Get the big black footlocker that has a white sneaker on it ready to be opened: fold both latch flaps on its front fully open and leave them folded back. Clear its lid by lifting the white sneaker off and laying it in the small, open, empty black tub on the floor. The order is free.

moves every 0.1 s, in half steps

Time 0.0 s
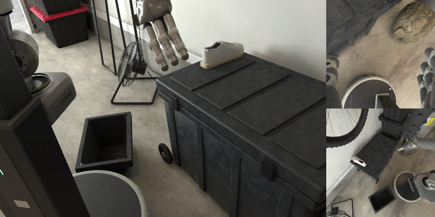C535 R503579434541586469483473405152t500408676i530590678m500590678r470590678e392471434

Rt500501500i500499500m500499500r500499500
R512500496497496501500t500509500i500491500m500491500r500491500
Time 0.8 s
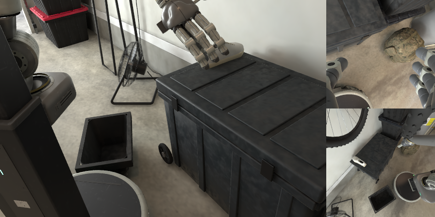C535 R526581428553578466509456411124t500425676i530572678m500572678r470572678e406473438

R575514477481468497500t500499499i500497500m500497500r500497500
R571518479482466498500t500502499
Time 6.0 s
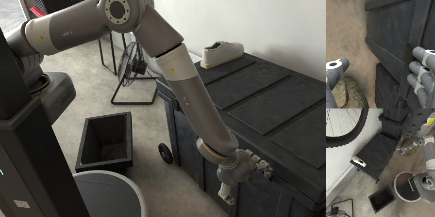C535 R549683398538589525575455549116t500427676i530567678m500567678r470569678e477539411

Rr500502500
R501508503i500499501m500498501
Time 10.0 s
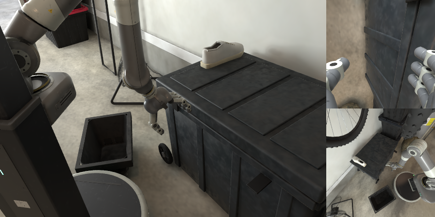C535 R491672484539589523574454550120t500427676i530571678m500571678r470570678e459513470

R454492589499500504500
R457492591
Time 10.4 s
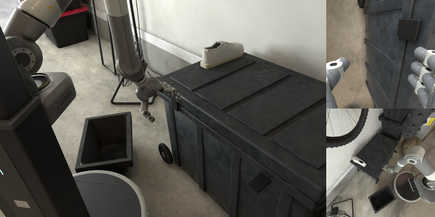C535 R482671504537590523575457549120t500427676i530571678m500571678r470570678e448510484

R471496584
R481498566501498503500
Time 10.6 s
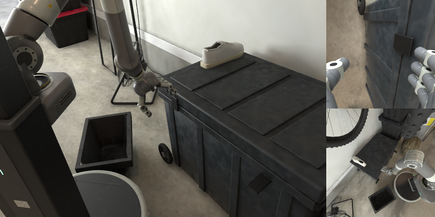C535 R478671513536591523576458550120t500427676i530571678m500571678r470570678e442510490

R488500540
R495500516
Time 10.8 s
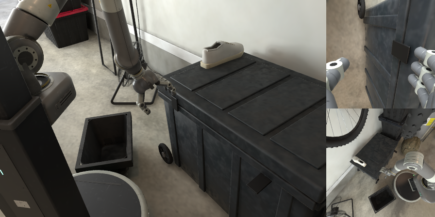C535 R477671517535591523576458550120t500427676i530571678m500571678r470570678e439510492

hold
hold
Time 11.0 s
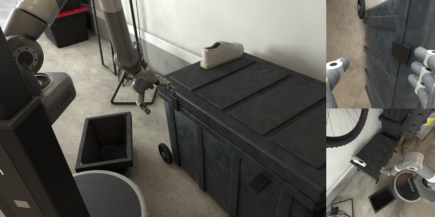C535 R477670517535591523576458550120t500427676i530571678m500571678r470570678e439510492

hold
R506512502
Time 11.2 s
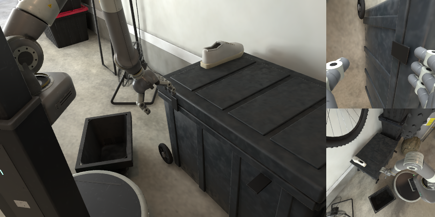C535 R478671517535591523576458550120t500427676i530571678m500571678r470570678e439510492

R516532505
R518540509
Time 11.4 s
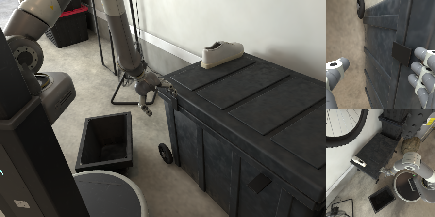C535 R480675517535591523576458550120t500427676i530571678m500571678r470570678e441514494

R516534508
R508528505
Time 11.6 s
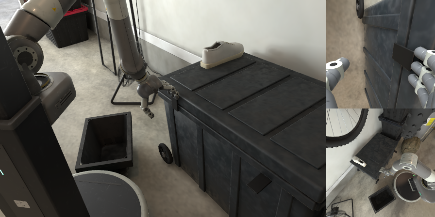C535 R481679518535591523576458550119t500427676i530570678m500570678r470570678e444517495

R503528502
R502528501
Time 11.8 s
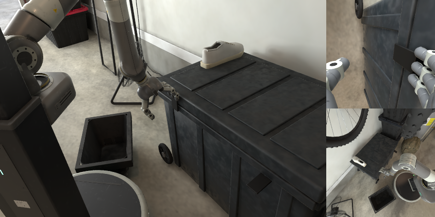C535 R481680518536590525575456549121t500427676i530571677m500572677r470571678e445520496

R502526501
R502518501
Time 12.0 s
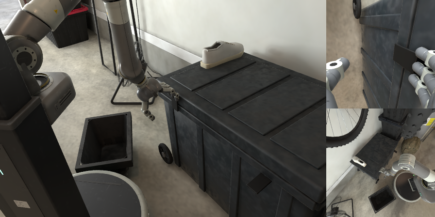C535 R481681518538589526574454549122t500427676i530573677m500573676r470572678e445521497

R502512501i500497502m500497502
R500512500
R498512499m500496503r500498500
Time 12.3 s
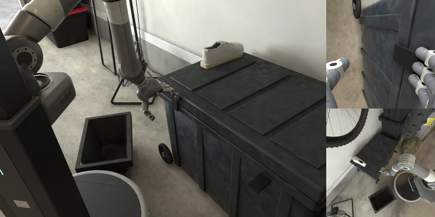C535 R481681518538589526574454549122t500427676i530573678m500573677r470572678e445521496

R495512497i500496502m500495503
R490514493i500495501
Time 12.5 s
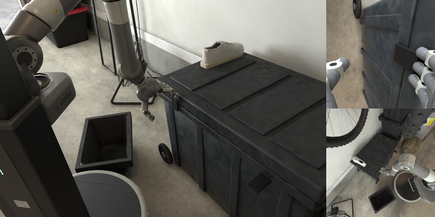C535 R480681518538589526574454549124t500427676i530574678m500575678r470571678e445521496

R485514490i500493501m500492502r500498500
R478514486i500492501m500490502r500499500
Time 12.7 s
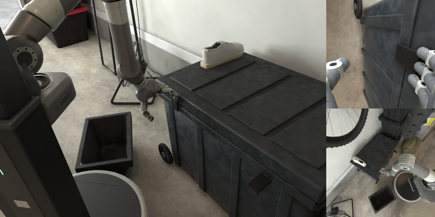C535 R479681517538589526574454549126t500427676i530575678m500577678r470570678e445521497

R473516483i500490501m500488502
R473518483m500488502r500501500
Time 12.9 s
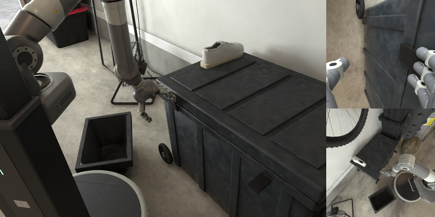C535 R477681515538589526574454549124t500427676i530573678m500575678r470569678e445521497

R482516488i500491502m500488502
hold
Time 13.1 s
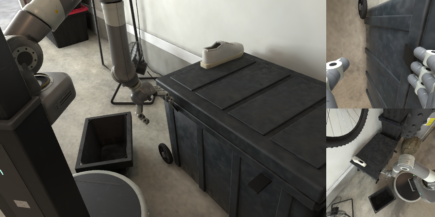C535 R474682514537589525575455549118t500427676i530568678m500568678r470570678e445522497

Ri500496501
R503510502i500499500m500497501
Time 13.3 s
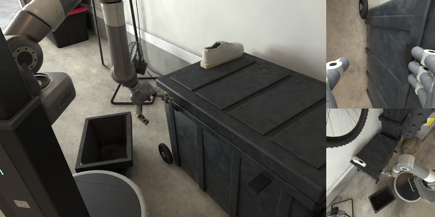C535 R474682514537589525575455549115t500427676i530565679m500565679r470570678e445522497

Ri500501500m500499501
Ri500502500m500500501
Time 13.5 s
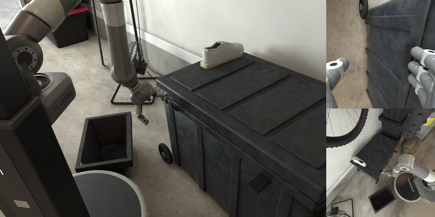C535 R474683514537589525575455549114t500427676i530565679m500565679r470570678e445522498

Rt500502500i500500499m500498500r500499500
R508494505t500507500i500502499m500501500r500494500
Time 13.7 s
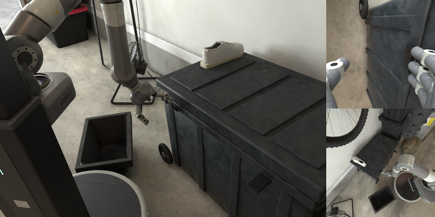C535 R474682514537589525575455549113t500428676i530565678m500564678r470570678e445522498

R515472510
R527468517t500506500r500494500
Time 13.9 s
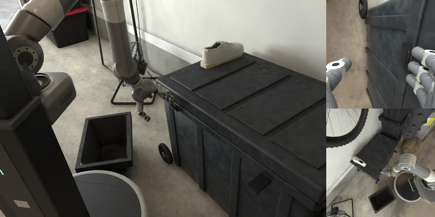C535 R476679515536590524575457550109t500432676i530566678m500565679r470565678e444519496

R535484520r500495500
R530514517t500503500m500501499r500497500
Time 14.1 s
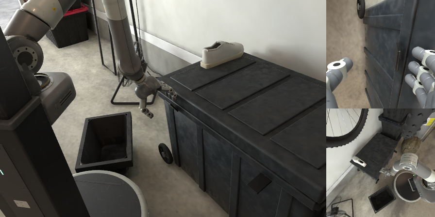C535 R480678518535590524576457550108t500434676i530566678m500566679r470563678e443517495

R513536509t500499500i500499500r500499500
R491548496t500506501i500494501m500497500r500496501
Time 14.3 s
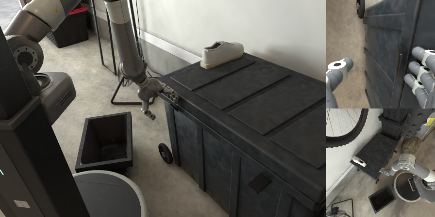C535 R481683518535591523576458550108t500434676i530566678m500566678r470562678e445521496

R469550482t500502500i500495500m500496500r500499500
R463550476t500506500i500496500m500496500r500496500
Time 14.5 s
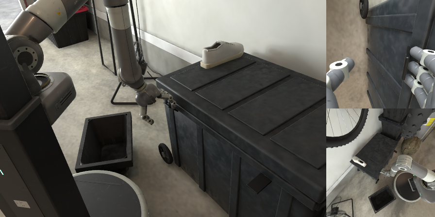C535 R477689516535591523576458550103t500437676i530562678m500563678r470561678e447526499

R468552479t500514500i500493500m500492500r500492500
R478548486t500519499i500491500m500490500r500490500
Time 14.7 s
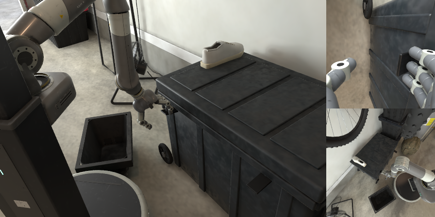C535 R474695513535591523576458550093t500444676i530559678m500560678r470556678e448532501

R488538492t500496500i500501500m500500501r500504500
R495522497m500504500r500507500
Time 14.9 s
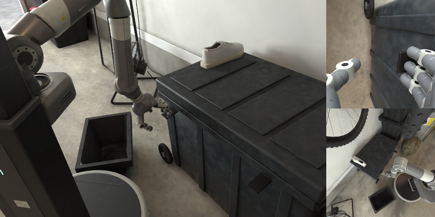C535 R472697513536590524575457550089t500446676i530558678m500558678r470556678e449536502

hold
R502492501501504503500i500503500m500503500
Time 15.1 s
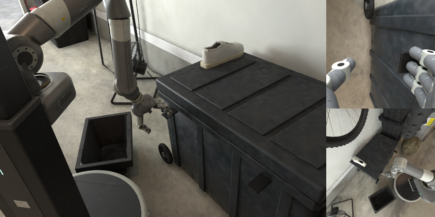C535 R472698513536590524575457549100t500438676i530561678m500561678r470561678e449537502

R500466500504512505500
R497432501511520505500i500501500m500501500
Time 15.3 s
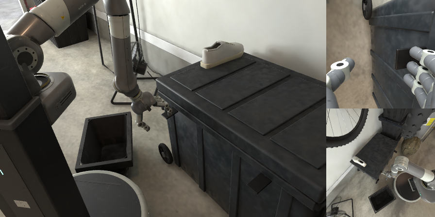C535 R472693513536590524579457544102t500437676i530562678m500562678r470561678e449533500

R495408504516524505500i500499500m500499500
R502400508517528506500
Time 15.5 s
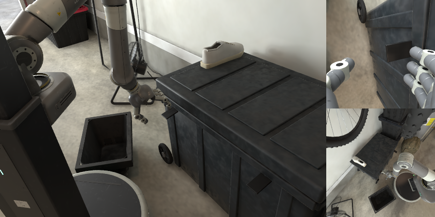C535 R472682513537589527584456533101t500437676i530562678m500562678r470561678e449524495

R508402517519530508500
R519408526519530508500
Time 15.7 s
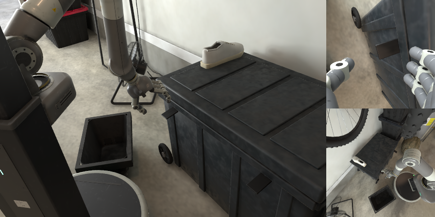C535 R473671516537588529588456519101t500437676i530562678m500562678r470561678e446514489

R528418537519528508500
R539430547521528509500
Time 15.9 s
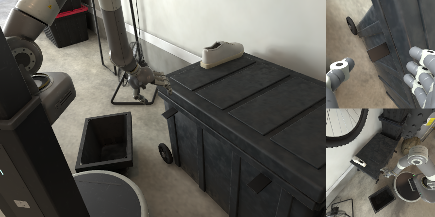C535 R477662520538587531591458506101t500437676i530561678m500562678r470561678e444506483

R552436553521530509500
R559442560519530508500
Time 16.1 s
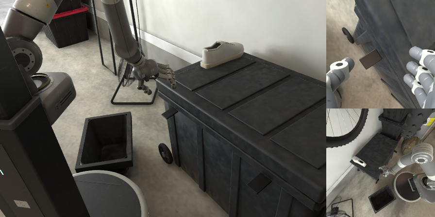C535 R483655526539586533592461492101t500437676i530561678m500562678r470561678e442502479

R566450564518528509500
R569454566518526509500
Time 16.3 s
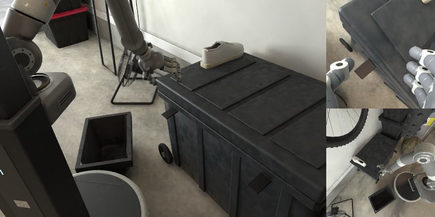C535 R490650534539585535592466479101t500437676i530561678m500562678r470561678e441500478

R572456566518528509500
R571458567518528509500
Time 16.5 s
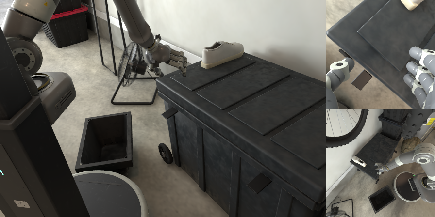C535 R498645542540584536590471467101t500437676i530561678m500562678r470561678e441500479

R572460566518526509500
R573462564518526509500
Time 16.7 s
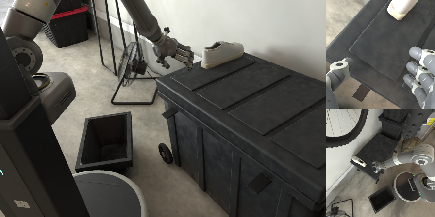C535 R506641549540584537587478456101t500437676i530561678m500562678r470561678e440501481

R574462565518526509500
R573464567517526511500
